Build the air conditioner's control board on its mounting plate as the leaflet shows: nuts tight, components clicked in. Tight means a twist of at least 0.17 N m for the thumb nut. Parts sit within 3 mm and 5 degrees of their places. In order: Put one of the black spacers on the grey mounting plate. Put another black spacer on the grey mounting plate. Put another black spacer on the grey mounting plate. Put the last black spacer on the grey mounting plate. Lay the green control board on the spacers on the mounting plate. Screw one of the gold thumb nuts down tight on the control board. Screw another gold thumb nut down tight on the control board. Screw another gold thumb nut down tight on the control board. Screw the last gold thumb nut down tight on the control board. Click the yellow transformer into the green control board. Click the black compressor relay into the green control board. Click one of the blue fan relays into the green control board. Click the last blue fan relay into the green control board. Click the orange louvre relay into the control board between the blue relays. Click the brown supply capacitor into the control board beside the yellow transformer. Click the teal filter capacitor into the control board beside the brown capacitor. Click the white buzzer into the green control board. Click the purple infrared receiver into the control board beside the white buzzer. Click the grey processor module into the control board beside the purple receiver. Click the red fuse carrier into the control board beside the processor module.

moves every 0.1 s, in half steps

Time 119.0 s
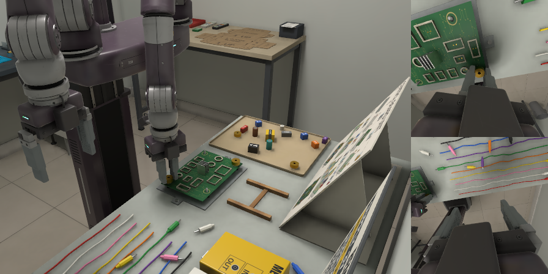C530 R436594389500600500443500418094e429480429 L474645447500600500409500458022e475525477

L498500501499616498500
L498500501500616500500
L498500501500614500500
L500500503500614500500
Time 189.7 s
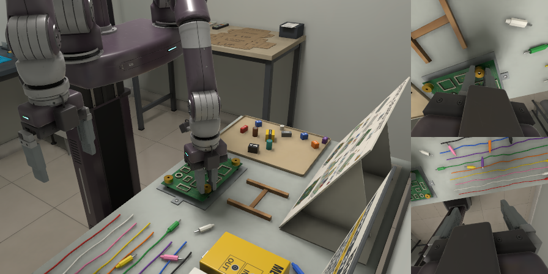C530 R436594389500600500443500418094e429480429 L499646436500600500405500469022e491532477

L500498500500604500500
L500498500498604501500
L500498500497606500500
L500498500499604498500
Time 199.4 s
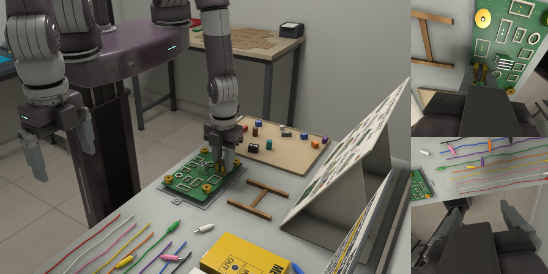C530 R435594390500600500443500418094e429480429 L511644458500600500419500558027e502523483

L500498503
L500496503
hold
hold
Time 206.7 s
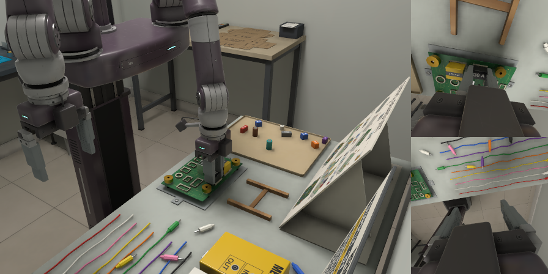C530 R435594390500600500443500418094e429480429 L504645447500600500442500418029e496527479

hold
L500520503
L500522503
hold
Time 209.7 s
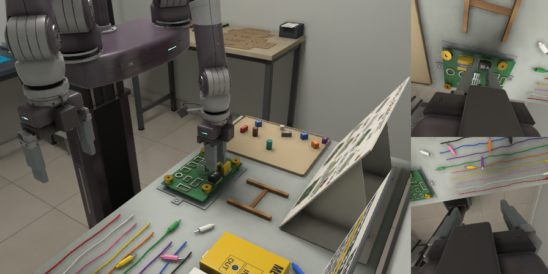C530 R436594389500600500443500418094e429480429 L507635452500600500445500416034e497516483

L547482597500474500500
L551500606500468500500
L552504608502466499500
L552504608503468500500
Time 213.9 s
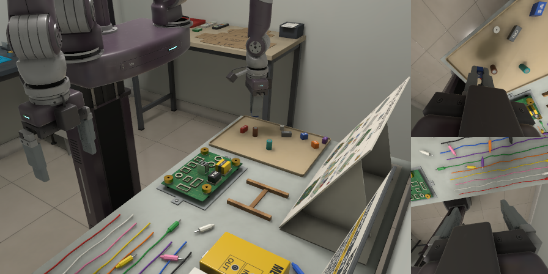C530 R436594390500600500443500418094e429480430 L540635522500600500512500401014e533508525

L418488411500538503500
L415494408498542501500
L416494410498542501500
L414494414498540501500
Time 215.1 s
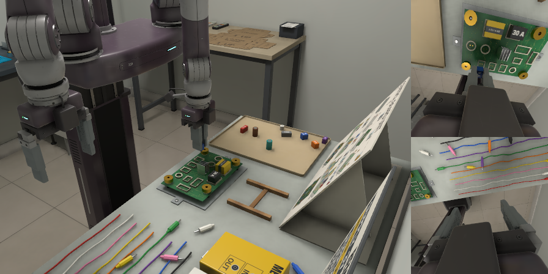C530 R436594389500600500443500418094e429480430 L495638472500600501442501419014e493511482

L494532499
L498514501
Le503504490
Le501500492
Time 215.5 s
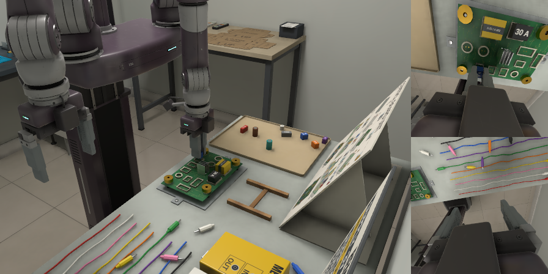C530 R436594389500600500443500418094e429480430 L494642472500600500442500419014e492515481

Le501500492
Le501500492
Le501500492
Le501500492
Le501500492
Le501500492
Le501500492
Le498500511
Le498500511
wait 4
L500502503
Re500498500 L501506502e499510508
Re499498498 L501512502e500514510
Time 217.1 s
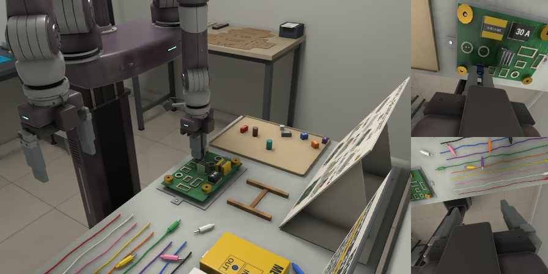C530 R436594389500600500443500418094e429480430 L494643472500600500442500419014e492516481

L500512503
hold
L500504503
hold
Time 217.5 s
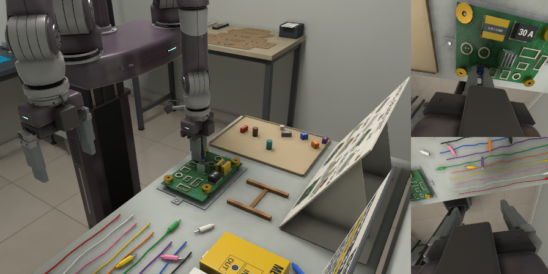C530 R436594389500600500443500418094e429480430 L494645472500600500442500419014e492518482

hold
L500508503
L500516503
L500518503
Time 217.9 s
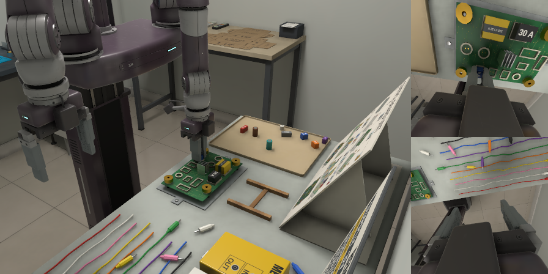C530 R436594390500600500443500418094e429480430 L494645472500600500442500419014e492519482

hold
hold
L500506503
L500498503
L500496503
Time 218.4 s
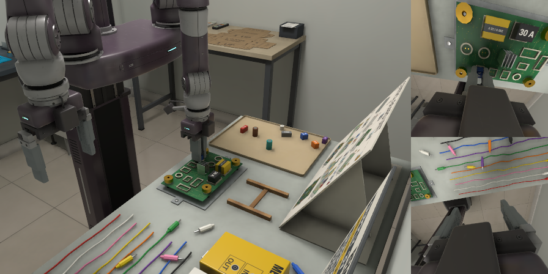C530 R436594389500600500443500418094e429480430 L494645472500600500442500419014e492519482

hold
hold
hold
L500498503
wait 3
L500498503500500500511
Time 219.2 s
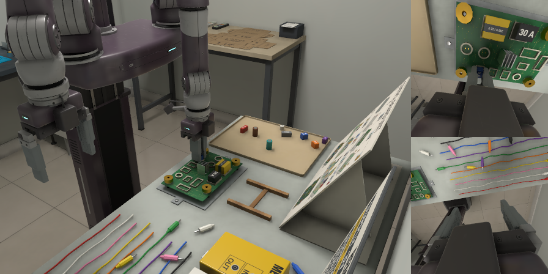C530 R436594389500600500443500418094e429480430 L494645472500600500442500419014e492519482

hold
hold
hold
hold
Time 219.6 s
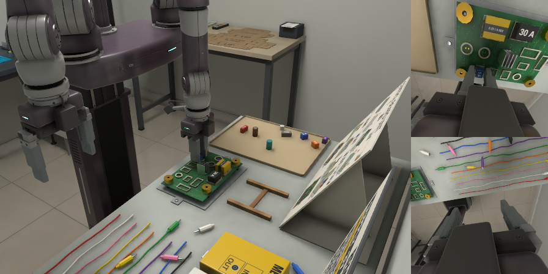C530 R436594389500600500443500418094e429480430 L494645472500600500442500419025e492519482

L501476502
L505448504
L533438516500492500500
L572446532500482500500
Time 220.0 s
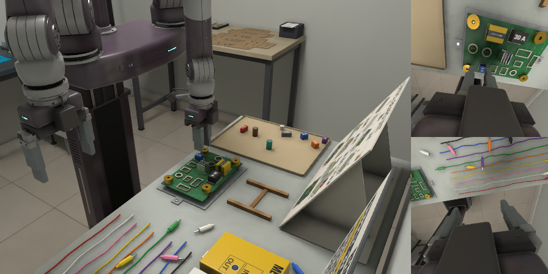C530 R435594389500600500443500418094e429480430 L499635474500600500445500417025e494511485

L603468545500472500500
L616492550500466500500
L622504551500464500500
L623504553500462500500
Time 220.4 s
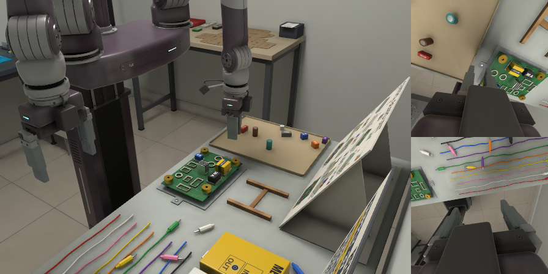C530 R436594389500600500443500418094e429480430 L524633483499600500467499406025e512508495

L624504554500460497500
L623506555500460497500
L624506554502462499500
L624506554502462499500
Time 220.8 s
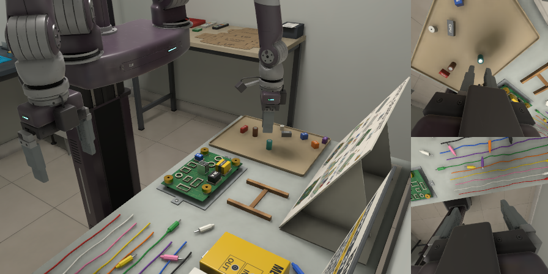C530 R436594389500600500443500418094e428480430 L550635493499600499494499400025e529511507

L624506554500462497500
L621508554500462497500
L604516546500466497500
L581524538502472499500
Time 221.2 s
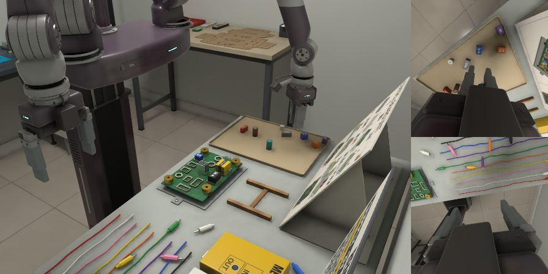C530 R436594390500600500443500418094e428480430 L571637502499600499518499402025e541518518

L556522527502482499500
L533518516
L516510508
hold
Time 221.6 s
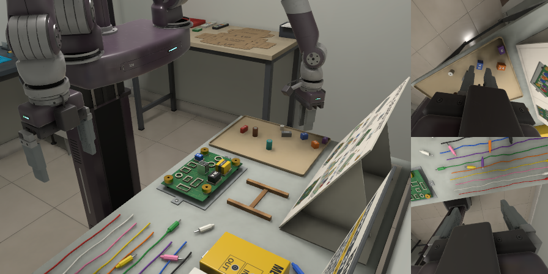C530 R436594390500600500443500418094e428480430 L579641506499600500525500403025e545525521

L501500502
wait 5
L498498501
hold
hold
L498518501
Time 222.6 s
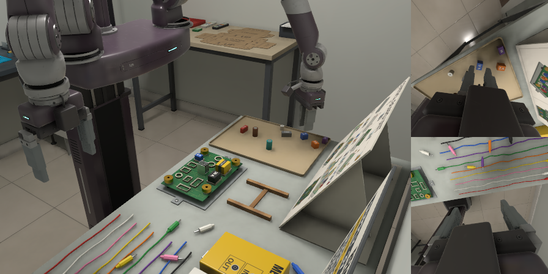C530 R436594389500600500443500418094e429480430 L579641506500600500525500403025e545525521

L497536500
L497540500
L500530500499500498500
L498516501
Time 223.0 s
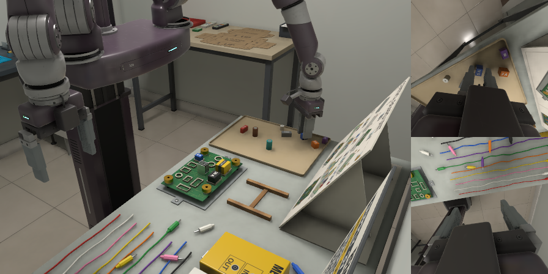C530 R436594389500600500443500418094e429480430 L579649505500600500525500403025e546532520

hold
hold
hold
L500498503500500500475
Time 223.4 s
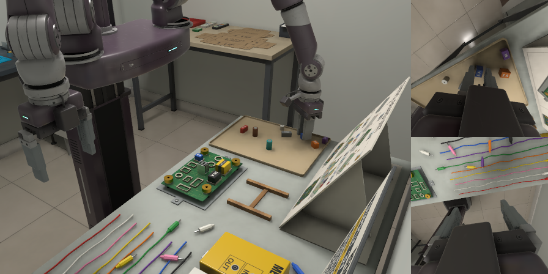C530 R436594390500600500443500418094e429480430 L579649505500600500525500403025e546532520

hold
hold
hold
L498494501
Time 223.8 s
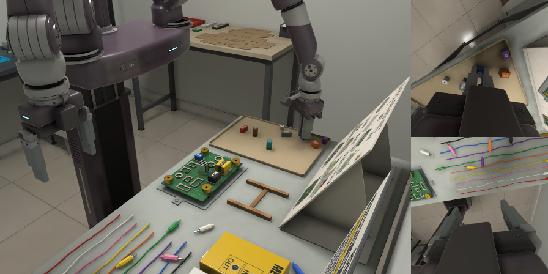C530 R436594389500600500443500418094e429480430 L579649506500600500525500403014e546532520

L498474501
L494450499
L468434486500506500500
L438434471500514500500
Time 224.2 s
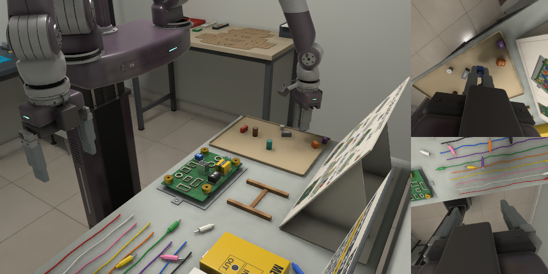C530 R436594390500600500443500418094e428480430 L575639503501600499522499403014e544523520

L410454456501524502500
L391480447501530502500
L386494446500530503500
L386496446500530503500
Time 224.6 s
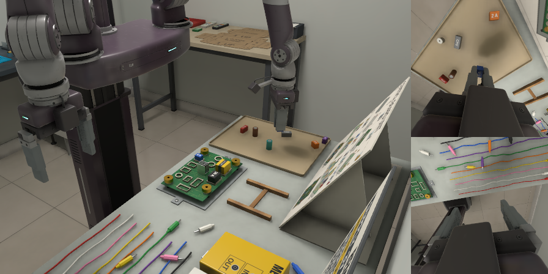C530 R436594389500600500443500418094e429480430 L553634492501600500502500400014e533513510

L386496446500532503500
L386494446498532501500
L386494446498532501500
L385496444500532503500
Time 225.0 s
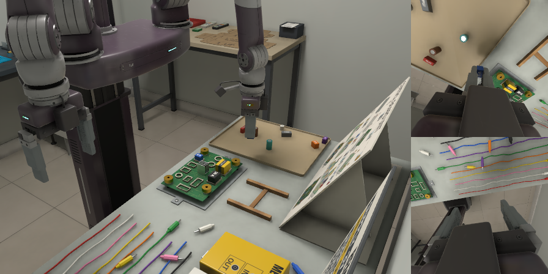C530 R436594389500600500443500418094e429480430 L529633481501600500479500402014e519509499

L385496444500532503500
L385494444498532501500
L386494446498532501500
L384496447500532503500
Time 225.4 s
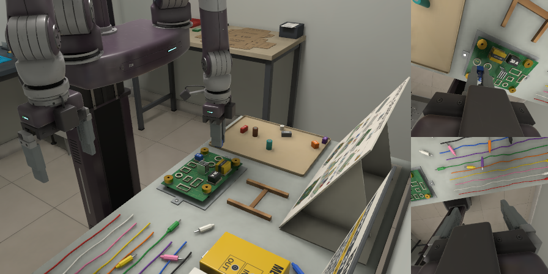C530 R436594389500600500443500418094e429480430 L508632470501600500459500409014e501508489

L384498447500532503500
L390504448500530503500
L419526462498520501500
L453548479
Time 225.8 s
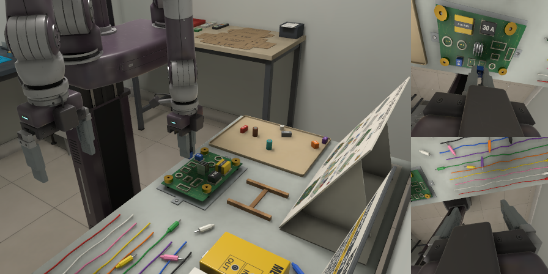C530 R436594389500600500443500418094e429480430 L487634460501600500442500418014e484511482

L480546492
L494532499
L500516503500500500500
hold
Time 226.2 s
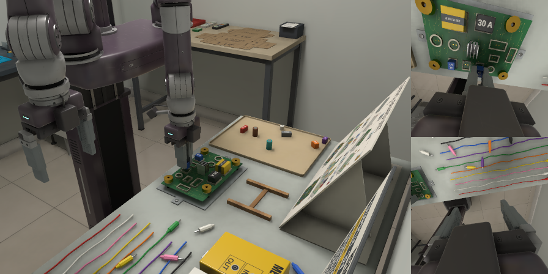C530 R436594389500600500443500418094e429480430 L485642459500600500442500419014e483518480

hold
hold
hold
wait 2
L500504503
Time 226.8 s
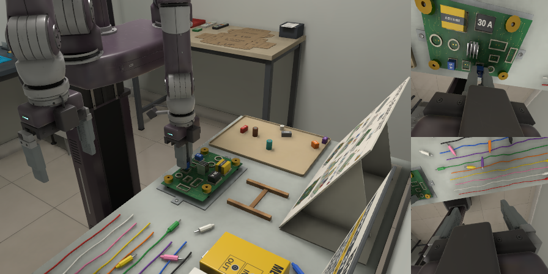C530 R436594389500600500443500418094e429480430 L485642459500600500442500419014e483518480

L500510503
L500512503
L500512503
L500508503
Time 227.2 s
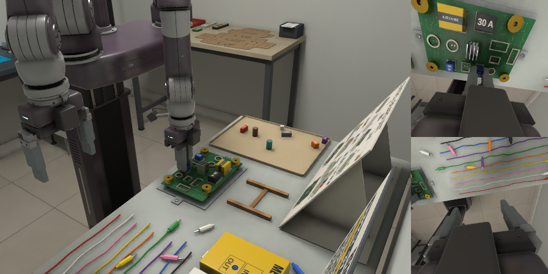C530 R436594389500600500443500418094e429480430 L485644459500600500442500419014e483520479

hold
hold
L501504504
L502502506
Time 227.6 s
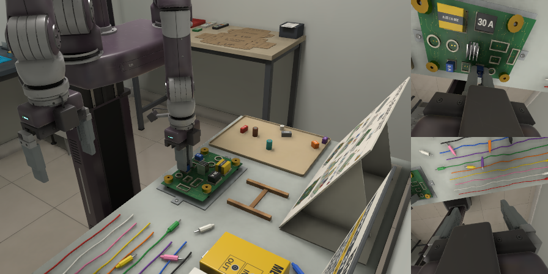C530 R436594389500600500443500418094e429480430 L485644459500600500442500419014e483520479

hold
L502500503
L501500504
L501502504
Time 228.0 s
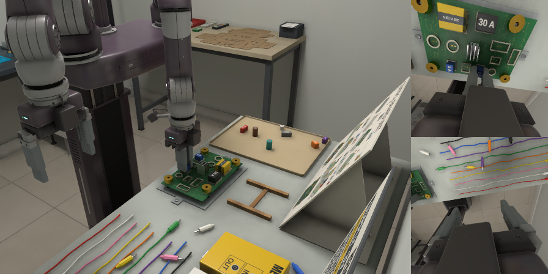C530 R436594389500600500443500418094e429480430 L485645459500600500442500419014e483520479

hold
hold
L500510503
L500516503
L500518503
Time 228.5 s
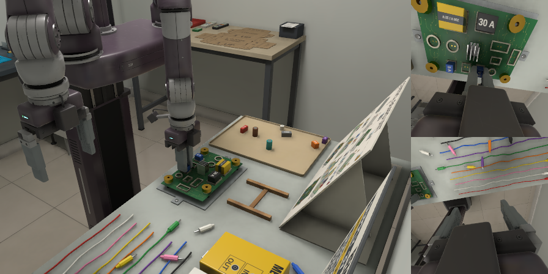C530 R436594390500600500443500418094e429480430 L485645459500600500442500419014e483521479

hold
hold
L501506504
L501498504
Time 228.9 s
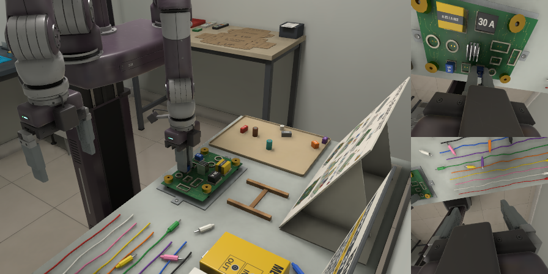C530 R436594390500600500443500418094e429480429 L485645459500600500442500419014e483521479

L501496504
hold
hold
L500498503
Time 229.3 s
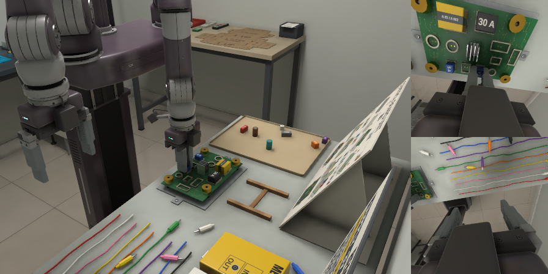C530 R436594389500600500443500418094e429480430 L485645459500600500442500419014e483521479

hold
hold
hold
L500498503500500500511
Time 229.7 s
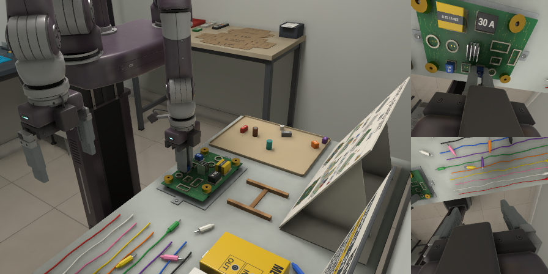C530 R436594389500600500443500418094e429480430 L485645459500600500442500419014e483521479

hold
L500498503
L500498503
L500488503
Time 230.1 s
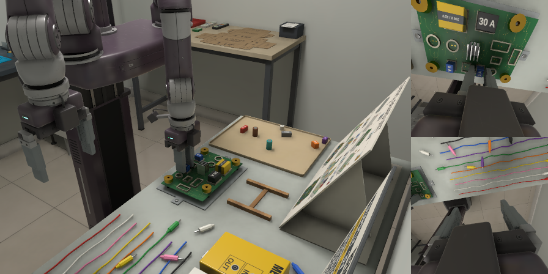C530 R436594389500600500443500418094e429480430 L485645459500600500442500419025e483521479

L502462503
L519444509500504500500
L555440520500508500500
L589454532500514500500
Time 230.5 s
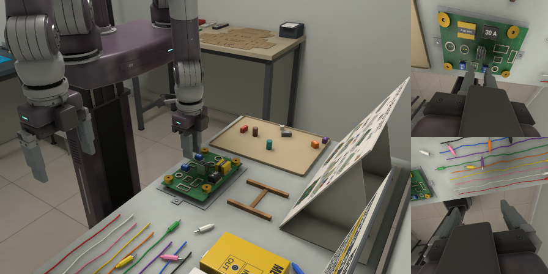C530 R436594389500600500443500418094e429480430 L493634462500600499439500421025e487511483

L611478539500520500500
L621498542500522500500
L624504544502524499500
L626504546500524497500
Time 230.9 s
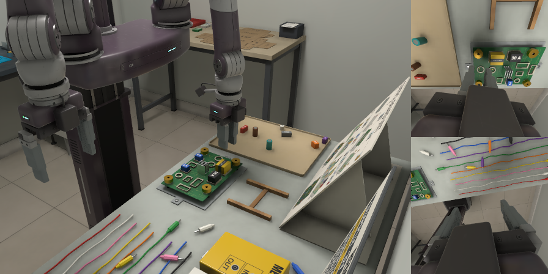C530 R436594389500600500443500418094e429480430 L518633470499600500426499432025e505509490

L626504546500524497500
L626504546500524497500
L626504546500524497500
L627504545500524497500
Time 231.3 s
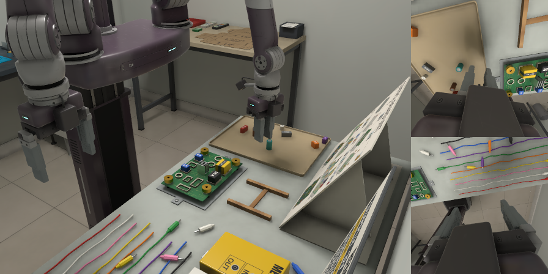C530 R436594389500600500443500418094e429480430 L544634479499600499416499446025e523512499

L626506546502524499500
L624506544500524497500
L624506544500524497500
L615512541500522497500
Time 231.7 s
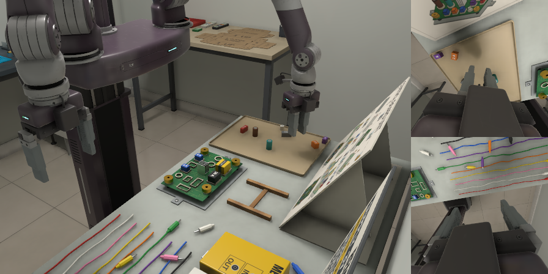C530 R436594389500600500443500418094e428480430 L567635486499600500408499460025e536520509

L593520535500520497500
L570526526500514497500
L544522518
L524516510500502497500
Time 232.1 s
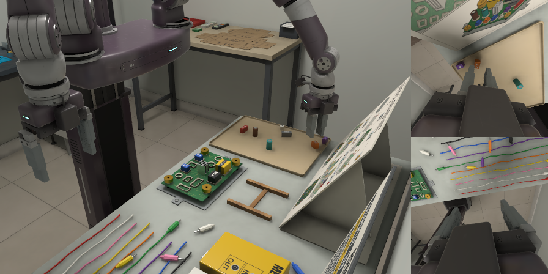C530 R436594390500600500443500418094e428480430 L584641492499600500405499469025e543530514

hold
L502502503
hold
hold
L498498501
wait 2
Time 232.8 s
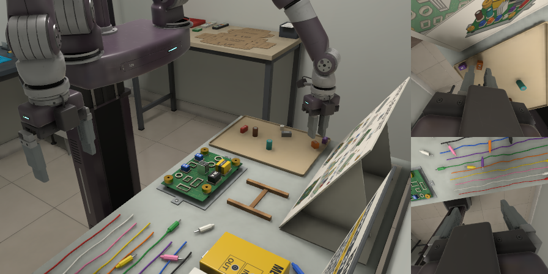C530 R436594389500600500443500418094e429480430 L584641492500600500405500469025e544531514

L498518501
L500534503
L500538503
L501528502
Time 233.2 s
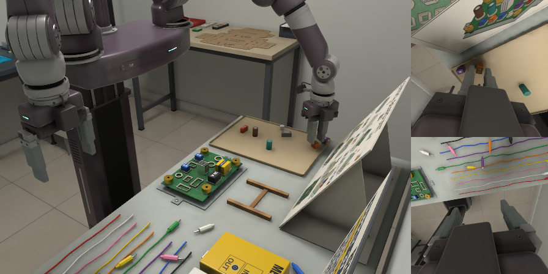C530 R436594389500600500443500418094e429480430 L584647492500600500405500469025e544537514

L498516501
L498504501
L498498501
hold
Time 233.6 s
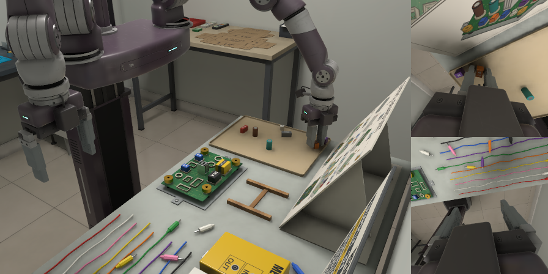C530 R436594389500600500443500418094e428480430 L584649492500600500405500469025e544539514

L498498501500500500475
hold
hold
L500498503
L500494503
